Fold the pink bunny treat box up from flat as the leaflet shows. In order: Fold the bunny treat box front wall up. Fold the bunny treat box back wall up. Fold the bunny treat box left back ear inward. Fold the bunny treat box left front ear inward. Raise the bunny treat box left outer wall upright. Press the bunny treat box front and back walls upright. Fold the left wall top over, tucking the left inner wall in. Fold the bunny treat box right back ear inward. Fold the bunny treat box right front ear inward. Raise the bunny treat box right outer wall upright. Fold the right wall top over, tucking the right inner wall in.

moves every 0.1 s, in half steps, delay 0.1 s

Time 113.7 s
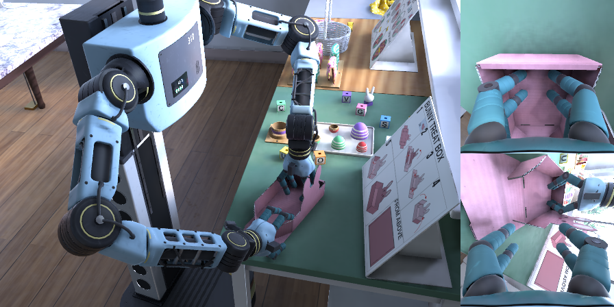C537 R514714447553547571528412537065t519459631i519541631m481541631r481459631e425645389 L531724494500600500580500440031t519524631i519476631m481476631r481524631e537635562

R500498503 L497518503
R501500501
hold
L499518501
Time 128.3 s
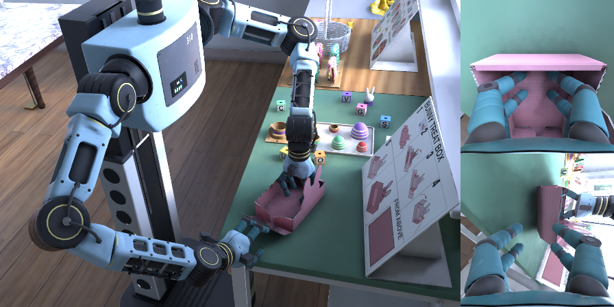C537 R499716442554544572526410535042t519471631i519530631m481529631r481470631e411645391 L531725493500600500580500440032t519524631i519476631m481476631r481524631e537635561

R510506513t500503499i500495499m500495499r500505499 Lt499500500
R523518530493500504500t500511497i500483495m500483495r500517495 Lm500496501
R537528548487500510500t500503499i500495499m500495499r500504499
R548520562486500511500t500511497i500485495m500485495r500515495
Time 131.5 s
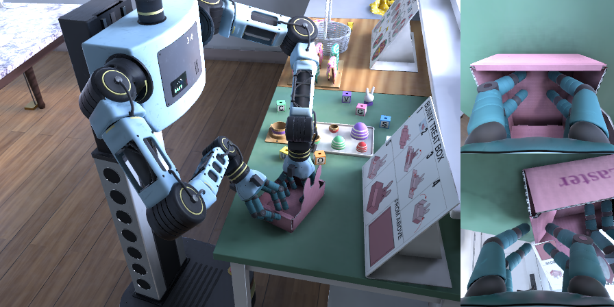C537 R513715465566569470559478578022t519482631i519520631m481518631r481482631e460657409 L531725493500600500580500440032t518524631i519476631m481476631r481524631e537635561

Lm500495502
Ri500496499
Ri500495499
Ri500494499
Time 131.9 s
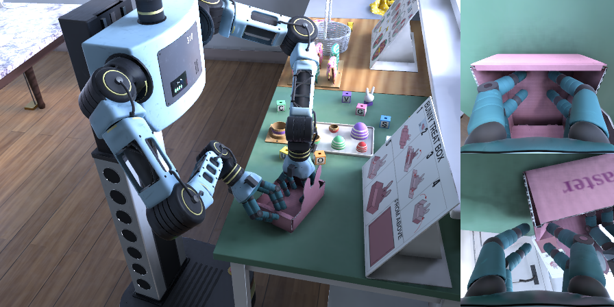C537 R512715465571562467558475578023t519482631i519521632m481518631r481482631e460659411 L531725494500600500580500440032t518524631i519476631m481476631r481524631e537635561

hold
Ri500493498 Lt500502501
Ri500493498
Ri500492498
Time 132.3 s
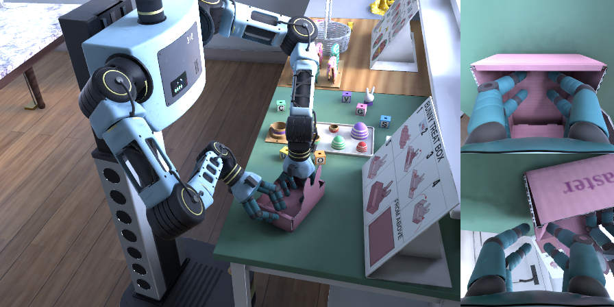C537 R512715465571562467558475578023t519482631i519521632m481518631r481482631e460659411 L531725494500600500580500440032t518524631i519476631m481476631r481524631e537635561

Rt500510500i500501499m500509500r500512496
Ri500491499r500514495
Ri500487497m500509500r500514495
Rt500505500i500487497m500506500r500513494
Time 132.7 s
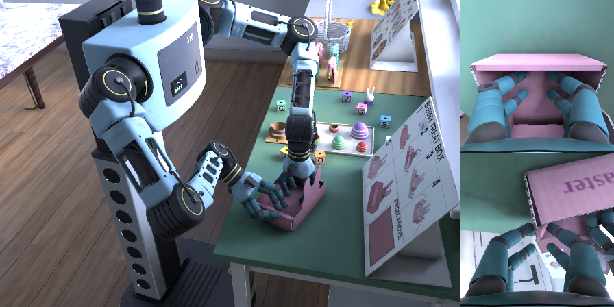C537 R512716465571562467558476578016t519489631i519521632m481525632r481492628e460659411 L531725494500600500580500440032t518524631i519476631m481476631r481524631e537635561

Rt500506499r500513493
Rt500508499r500510494
Rt499510498r500507495 Lm500494502
Rt499510497
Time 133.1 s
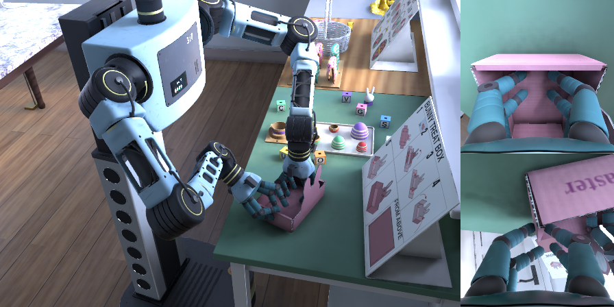C537 R512716464571563467558476578009t519491632i519517631m481529631r481505621e460659411 L531725494500600500580500440032t518524631i519476631m481476631r481524631e537635561

Rt499509495 Lt500502500
Rt500507494 Li500499501
hold
hold
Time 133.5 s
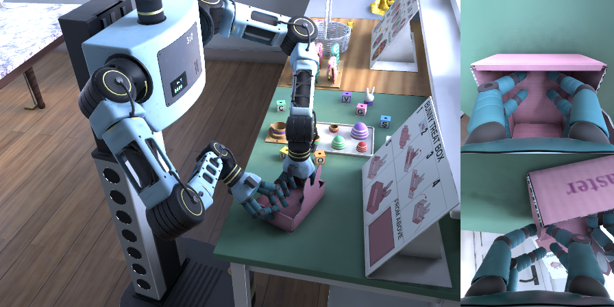C537 R512716464571563467558476578007t518493631i519516631m481529631r481507619e460659411 L531725494500600500580500440032t518524631i519476631m481476631r481524631e537635561

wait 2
R500506503496502504500
R501514504490502507500
R501518504487500510500
R501520504487500510500t501498502 Lt501501501
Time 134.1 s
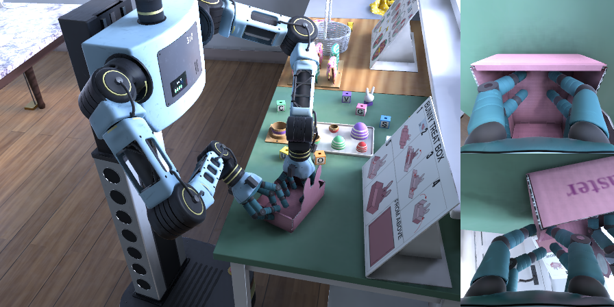C537 R512716464569563465559479578007t518493630i519516631m481529631r481507619e460660412 L531725494500600500580500440032t518524631i519476631m481476631r481524631e537635561

R503520503488500511500t503497504
R503520503490500510500t504496505
R503516500491500508500t504499503 Lm500493501
R500516497t502502500
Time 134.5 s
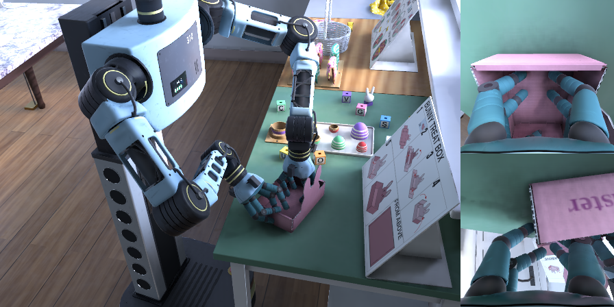C537 R513719465566564461560487579012t520489633i519517631m481529631r481507619e462661416 L531725494500600500580500440032t519524631i519476631m481476631r481524631e537635561

R499516496t499507496
R499516496
Rt496504496r500498502
R499516499t495504495r500496503
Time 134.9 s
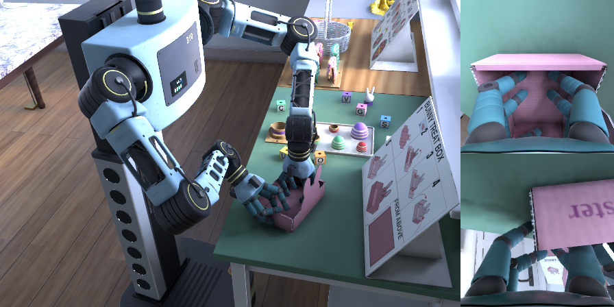C537 R513720465565564459560489579012t520489633i519518631m481529631r481509617e462662417 L531725494500600500580500440032t519524631i519476631m481476631r481524631e537635561

Rt495505494r500493505
Rt497508494r500491507 Lt500501500
Rt500510495r500490507 Lt500501500i500498501
Rt503512497 Lt499500500
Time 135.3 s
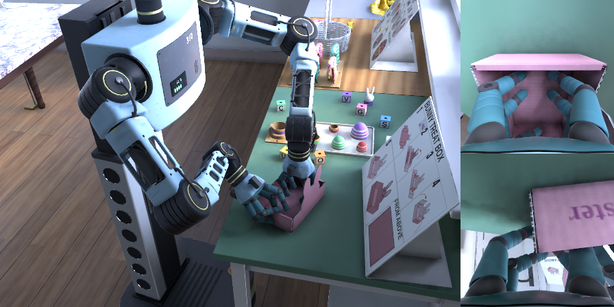C537 R513720465566564459560489579011t515490629i519518631m481529631r481510616e462662417 L531725494500600500580500440032t519524631i519476631m481476631r481524631e537635561

Lt499500500
Rt504502502r500497503 Lt500500501
R500508497t501501501i500495499r500499502 Lt500500501
R500498497499500501500t499500499i500499500r500500499 Lt501500500m500494502
R499488496501500499500t498499498i500502500m500502500r500498501 Lm500494502
R499480496506500494500t499498498i500502500m500501500
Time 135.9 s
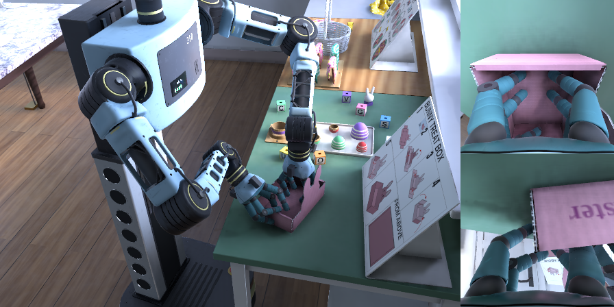C537 R513720465565564459560490580014t517489631i519519632m481529631r481510616e462662417 L531725493500600500580500440032t519524631i519476631m481476631r481524631e537635561

R497478497509500492500t499499499m500497500
R499482499509500492500t500498499m500493500r500496501
R499488499t500496500m500490500r500491504
R499492499503500497500i500498499r500492504 Lt500501500
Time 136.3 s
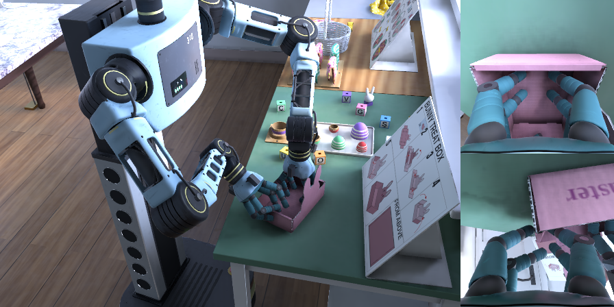C537 R513716465568563463559484579019t516487629i519522632m481526631r481507617e461661414 L531725493500600500580500440032t519524631i519476631m481476631r481524631e537635561

R501498499506500506500
R503502497514496520500i500497499e502482479 Li500499501
R507504496520494533500 Lt499500501
R509506495523492539500i500496499
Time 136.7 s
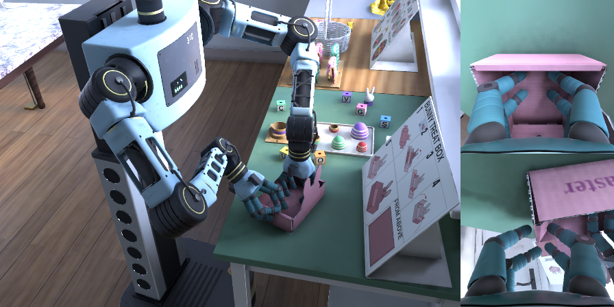C537 R513716465564569467559483579022t516484630i519522632m481520631r481500621e461659412 L531725493500600500580500440032t519524631i519476631m481476631r481524631e537635561

R509506495525492540500
R509506495527492540500i500496499 Lm500495502
R509506495526494539500
R507510496523494539500 Lt499501500
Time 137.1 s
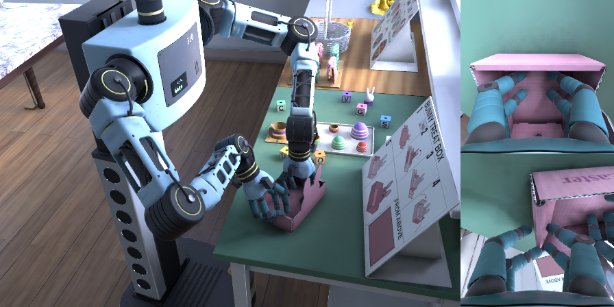C537 R514717464546586481559486579021t516484630i519521631m481520631r481501620e460654406 L531725493500600500580500440032t519524631i519476631m481475631r481524631e537635561

R507512496522494537500
R507516496520496536500i500497499r500496504
R507518496520496536500r500493506 Lt500501500
R507522496520496536500r500491508
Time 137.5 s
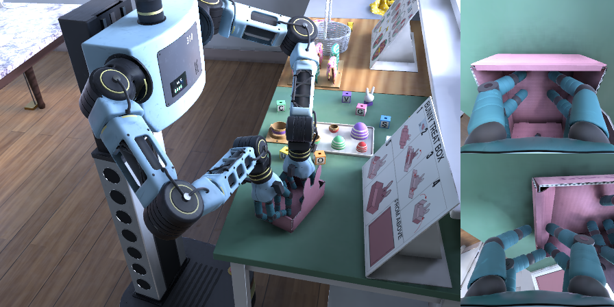C537 R515718464527596494560488579020t516484630i519520631m481520631r481507615e461651404 L531725494500600500580500440032t518524631i519476631m481476631r481524631e537635561

R507522496516496531500r500488511e514492503
Rr500485513
Rr500481515
Rr500478517
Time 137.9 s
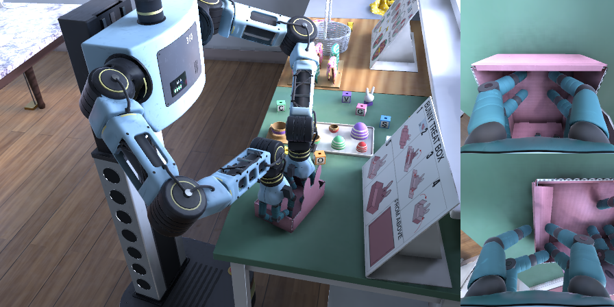C537 R515719464513599502560491580019t516484630i519519630m481520631r481510612e463649404 L531725494500600500580500440032t518525631i519477631m481476631r481525631e537635561

Ri500499500r500475518 Lt501500501r500501501
Rr500472519
R502518496501500504500r500470519 Lt501499500m500494501
R500520494i500499500r500467519 Li500497500
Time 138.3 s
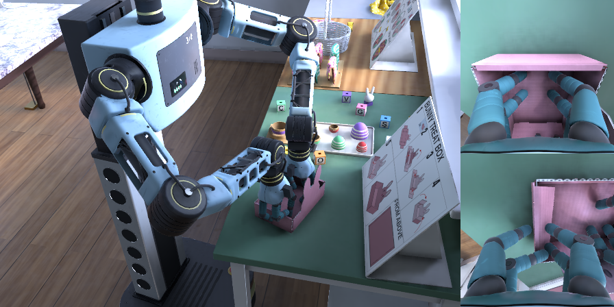C537 R515718464513599502559490580019t516484630i519520631m481520631r481509614e463649404 L531725494500600500580500440032t518525631i519477631m481476631r481525632e537635561

Rr500466518
Ri500500501r500465518 Li500497501
Rr500464517 Lr500501500
Rr500463517
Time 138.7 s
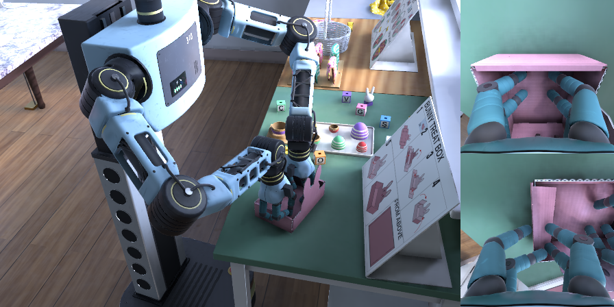C537 R515718465513599503559490580019t516484630i519520631m481520631r481507615e463649404 L531725494500600499580499440032t519524631i519476631m481476631r481525631e537635561

Rr500462517 Lr500501500
Rt502501502i500495500m500496500r500462519 Lm500494502r500500501
R497526491t502502501i500494499m500494499r500476517
R497528491t502503501i500498500m500494500r500481516
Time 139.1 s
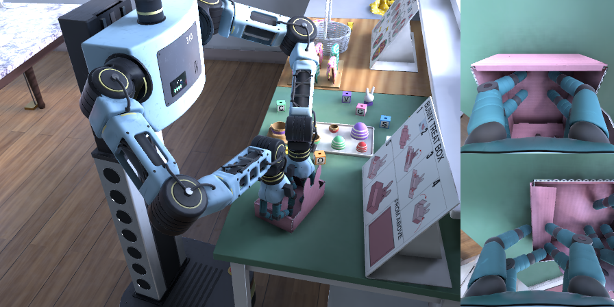C537 R516718465513599503559490580018t517484631i519519632m481518631r481506616e463649404 L531725494500600500580500440032t519524631i519476631m481476631r481525631e537635561

Rt501505500m500494500r500482515 Lr500499500
Rt500505500m500495500r500483515
Rt500499500i500500499m500493499r500483515 Lt499500500i500497502
Rt500499499m500491498
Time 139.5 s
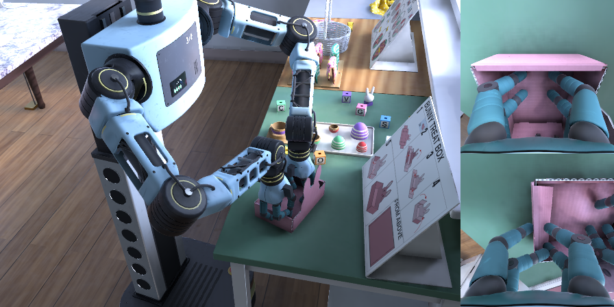C537 R515718464513599503559490580014t518488632i519518632m481517633r481511616e463649404 L531725494500600500580500440032t519524631i519476631m481476631r481525631e537635561

Rm500490498r500483515
hold
Rm500489498r500483514 Li500496501
Rt500499500m500488497r500483514
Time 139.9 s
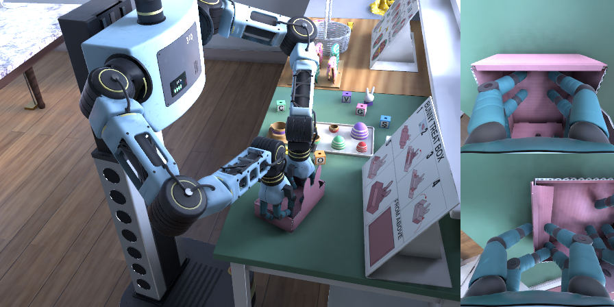C537 R516718465513599503559490580016t519486631i519518631m481519634r481513617e463649404 L531725494500600500580500440031t518524631i519476631m481476631r481525631e537635561

Rm500487497
Rm500486497 Lr500498500
Lt500500501
Rm500485496 Li500496502
Rt500505498i500492497m500481492r500487510 Lt501500501m500494502
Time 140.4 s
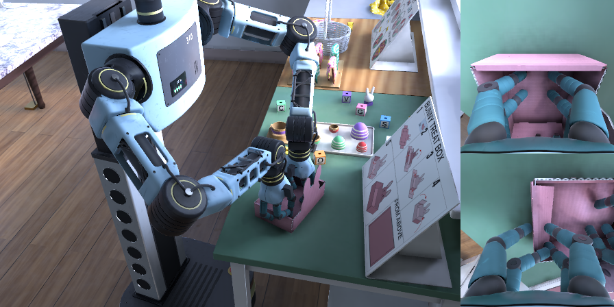C537 R516718465513599503559490580017t519485631i519518631m481519635r481513618e463649404 L531725494500600500580500440031t518524631i519476631m481476631r481524631e537635561

hold
Ri500492498 Lt501501500r500500501
Rt500504499i500493498m500480492 Lr500501500
Rt500505499i500493498m500479492r500488510
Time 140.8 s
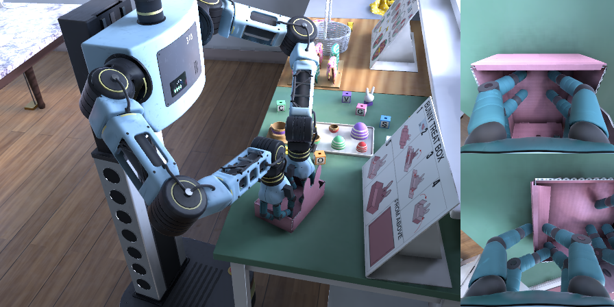C537 R516718464513599503559490580011t519487630i519514630m481518634r481513617e463649404 L531725493500600500580500440031t519524631i519476631m481476631r481523631e537635561

Rt500505498i500492497m500478491r500489510
R497524494t500506498i500491497m500476491r500490510 Lm500493502r500501500
Rt500504499i500495498m500485495r500495506 Li500495501
Rt500501500i500501500m500497499r500499501 Lt500501500
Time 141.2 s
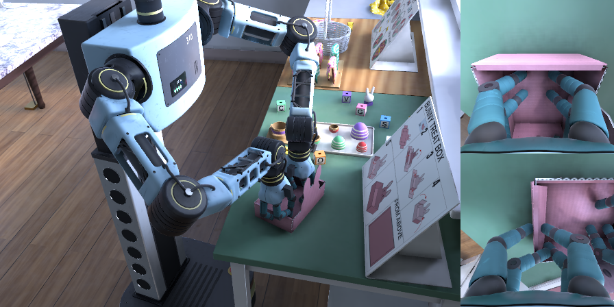C537 R515719464513599503559490580008t519488630i519512629m481518634r481514617e463649404 L531725494500600500580500440031t519524631i519477631m481476631r481523631e537635561

Rt500498501i500503501m500502500r500498501 Lr500502500
Rt500497500i500504500r500496502
Rt500497500i500502500r500495504
Rt500499500m500498499
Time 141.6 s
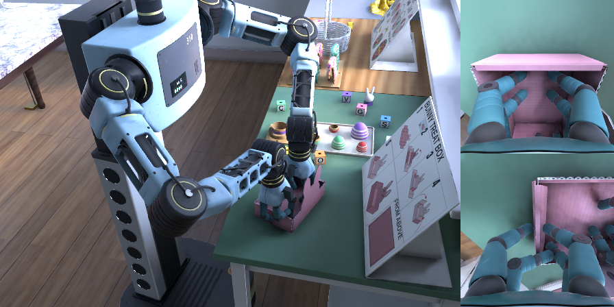C537 R515720464512599503560490580014t519486630i519516630m481523634r481517611e463649404 L531725493499600500580501440031t519524631i519476631m481476631r481524631e537635561

Rr500492508
Rt500501500r500491510
R499512499497500500500r500489511 Lr500501501
R497506500493502490500i500499500m500498500r500488513 Lt499501501i500495501
R497500500489502483500r500486513
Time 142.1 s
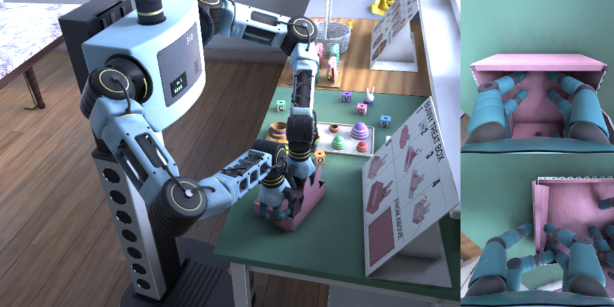C537 R515720464512599503560490580015t519486630i519517630m481523634r481517611e463649404 L531725493499600500580501440031t519524631i519476631m481476631r481524631e537635561

R494496500488504478500i500498500r500485513 Lt499502501m500493501r500502501
R492494500486504474500r500485512
R490494498487504471500r500486510
R490494498485504470500i500497499
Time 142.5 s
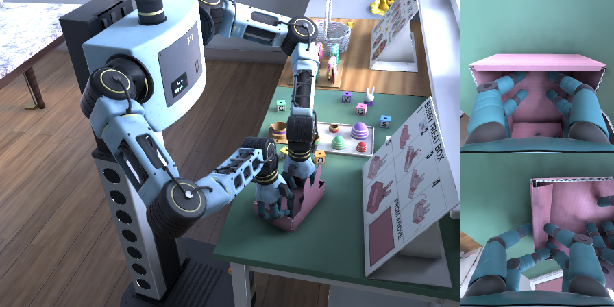C537 R515718464524597496560488579015t519486630i519518630m481522634r481512618e461650403 L531725493500600500580500440031t518523631i519475631m481475631r481523631e537635561

R492494500485506470500r500490506 Lt500503501m500494502
R492494500484506469500 Lr500503501
R492494500484506469500r500493503 Li500496502m500495502
R491494503485506467500i500496499r500496501 Lt500504501
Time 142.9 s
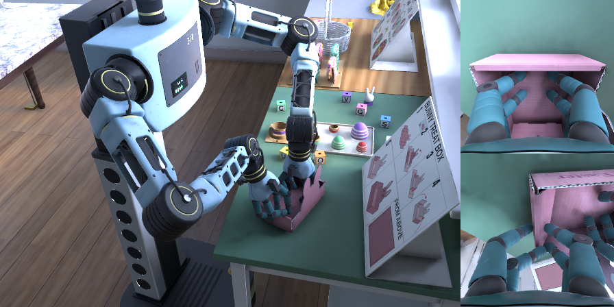C537 R515717464541590488559484579015t519486630i519518630m481521634r481505623e459652404 L531725493500600500580500440032t518523631i519475631m481475631r481523631e537635561

R493496504485508467500i500496498r500500499
R493498504484508469500i500495498r500507495 Lr500503501
R493502504484508469500r500508494e504520524
R493502504484508469500r500508495 Lt500504501
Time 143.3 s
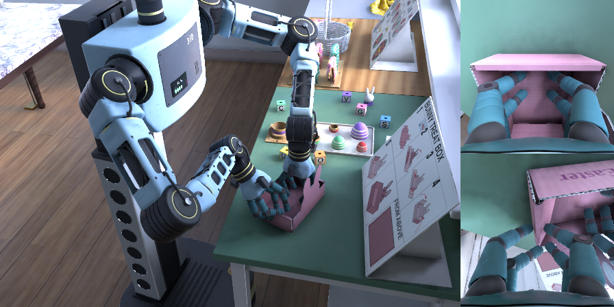C537 R514716464556580478559480578015t519486630i519517630m481521634r481503623e458656406 L531725493500600500580500440031t518523631i519476631m481476631r481524631e537635561

R493502504484508469500 Lr500504501
R493502504485506473500 Li500496501
R496502501489504483500
Ri500496499 Lm500495501
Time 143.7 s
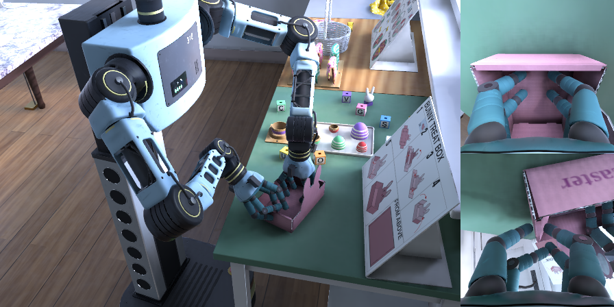C537 R513715465568566468559476577014t519486630i519517630m481521634r481511618e459659410 L531725493500600500580500440031t518524631i519476631m481476631r481524631e537635561

hold
hold
Lt500505501
Rt500503501i500500502m500506499r500496501
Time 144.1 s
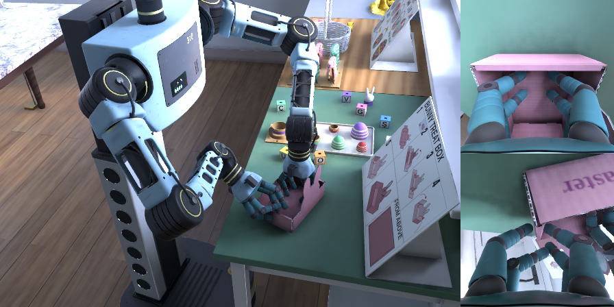C537 R512715465570562466558476578014t519486630i519516630m481521634r481511618e459660411 L531725493500600500580500440032t518524631i519476631m481476631r481524631e537635561

R500500500t500506501i500491499m500506498 Lm500495502
Ri500487495
Ri500488495m500506498
Rt500506499m500504499 Lm500495502
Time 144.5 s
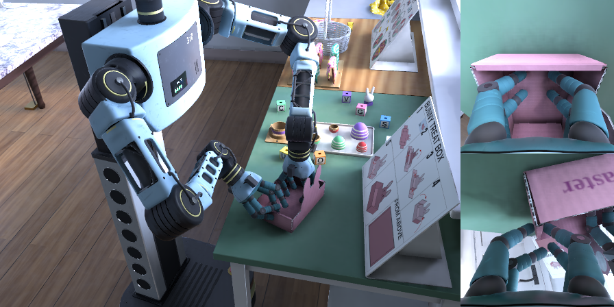C537 R512715465570563466558476578009t519490632i519515631m481526633r481508619e459660411 L531725493500600500580500440032t518524631i519476631m481476631r481524631e537635561

Rt500507498 Li500496502
Rt500509497
Rt500510496
Rt500510495
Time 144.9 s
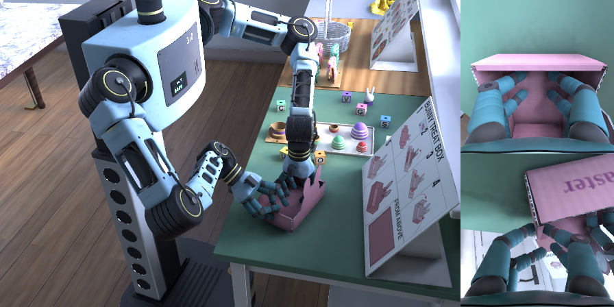C537 R512715465570563466558476578006t519491632i519513630m481530632r481507619e459660411 L531725494500600500580500440032t518524631i519476631m481476631r481524631e537635561

hold
Li500495501
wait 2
R501508501499500501500
R503516503493500504500 Lm500495501
R501520504490500507500
R503522506488500511500t501499500 Lt501503501
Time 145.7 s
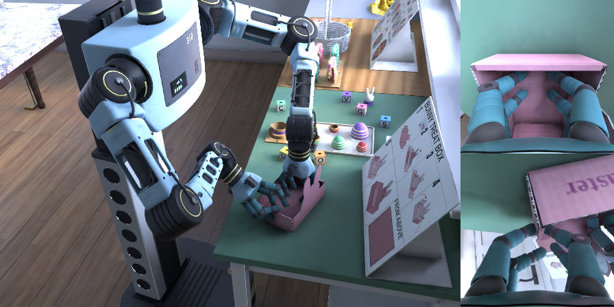C537 R512716464570562465559478578006t518493631i519514630m481530632r481507619e459660412 L531725494500600500580500440032t518525631i519476631m481476631r481524631e537635561

R504524504488500511500t502498501
R504522504490500510500t503498502
R501520501493500507500
R499518499496500504500t502505500 Lt500503501
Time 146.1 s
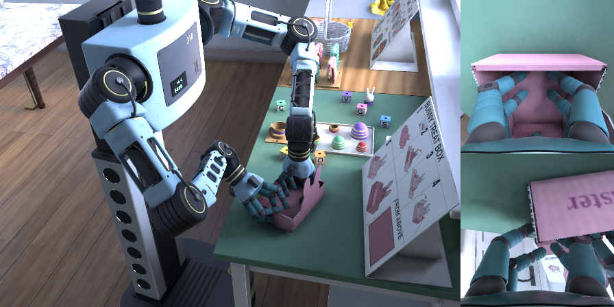C537 R513719465567564461559486579010t519489632i519515629m481530632r481507619e461662415 L531725494500600500580500440032t519525631i519476631m481476631r481524631e537635561

R499516496t500509497
R499518496 Li500495502
R500516497t498504498
R500518497t497505496r500498502 Li500494502
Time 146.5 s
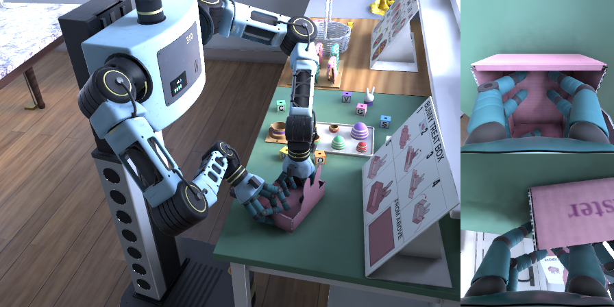C537 R513720465566564460560488579010t520489633i519516629m481530632r481509618e461662416 L531725494500600500580500440032t519525631i519476631m481476631r481524631e537635561

Rt497507494r500496503 Lt500502501
Rt498510493r500494505
Rt500512493 Lr500503501
Rt501514494r500492506
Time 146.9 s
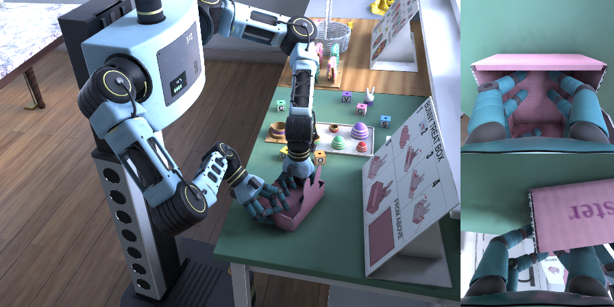C537 R513720465566563460560487579010t517490630i519517630m481530632r481510616e461662416 L531725494500600500580500440032t519525631i519476631m481476631r481524631e537635561

hold
Lt500502500
R499510499
R499504499t501502501r500497503
R499498499t502503502r500495505 Lm500494502r500502500
R497494497t503505502r500494506
R497492494t504507500r500492506 Lt500501501
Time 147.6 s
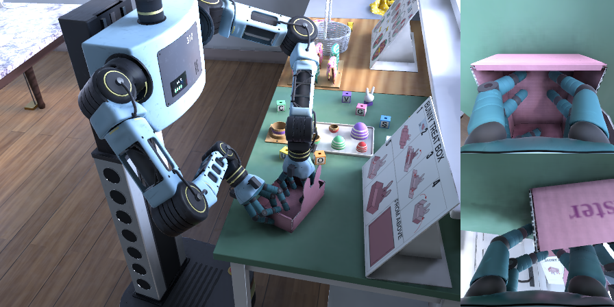C537 R513720465566564460560488579011t518489632i519517630m481530632r481509617e461662416 L531725493500600500580500440033t519525631i519476631m481476631r481524631e537635561

R497490494t503510498r500491507 Lm500495502
R497492494t501511495r500491506
R497494494 Lt500501500i500494501r500502501
Lr500500501
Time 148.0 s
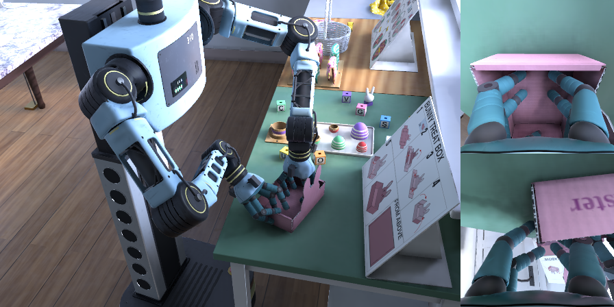C537 R513718465566564460560488579010t522492634i519518631m481530632r481505621e461662415 L531725493500600500580500440032t519524631i519475631m481475631r481525631e537635561

Lr500499500
Li500495501
Lm500496501
hold
Lm500497501r500499500
Lt500502501i500496501
Lr500498500
